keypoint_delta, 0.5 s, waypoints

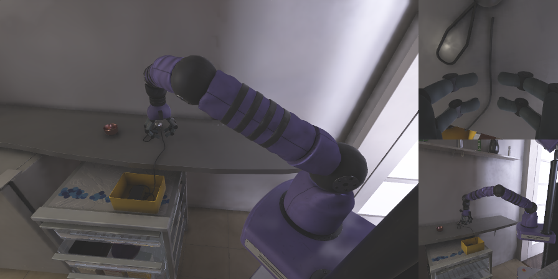R -178 474 682, 1 100 0, 93 0 35, 22, tips 18 -19 131, 18 19 130, -18 19 131, -18 -19 130. Camera 1281, 3 58 81, 100 -5 0

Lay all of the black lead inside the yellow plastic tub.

R501514503499500502500500499t500500500i500500501m500500500r500499500
